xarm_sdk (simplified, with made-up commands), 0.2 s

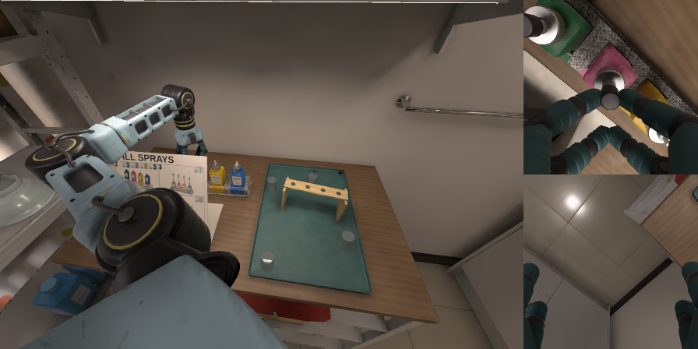R 536 -189 354, 0 0 -100, 0 100 0, 112, tips 19 -66 131, 19 66 131, -19 66 131, -19 -66 131. L 228 666 155, -1 1 -100, 100 3 -1, 10, tips 18 12 131, 19 -14 130, -19 -6 131, -19 4 131. Base. Head 55 43. Camera 100 69 605, 42 60 -68, 82 -58 0
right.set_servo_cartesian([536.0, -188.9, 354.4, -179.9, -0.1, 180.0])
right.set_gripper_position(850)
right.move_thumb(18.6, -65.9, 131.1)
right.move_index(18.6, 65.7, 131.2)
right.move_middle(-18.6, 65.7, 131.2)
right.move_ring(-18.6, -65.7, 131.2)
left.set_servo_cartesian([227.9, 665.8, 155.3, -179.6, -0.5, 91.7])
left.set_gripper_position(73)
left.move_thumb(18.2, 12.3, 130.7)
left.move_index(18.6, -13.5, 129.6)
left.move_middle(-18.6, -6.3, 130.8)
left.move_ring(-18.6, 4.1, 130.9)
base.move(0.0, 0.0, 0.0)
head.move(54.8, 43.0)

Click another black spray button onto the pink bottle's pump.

right.set_servo_cartesian([536.0, -188.8, 354.3, -180.0, -0.1, 180.0])
left.set_servo_cartesian([227.5, 665.6, 146.4, -179.5, -0.4, 91.7])
left.set_gripper_position(0)
left.move_thumb(18.2, -0.9, 125.4)
left.move_index(18.6, 7.5, 119.4)
left.move_middle(-18.6, 14.1, 119.3)
left.move_ring(-18.6, -17.0, 118.5)
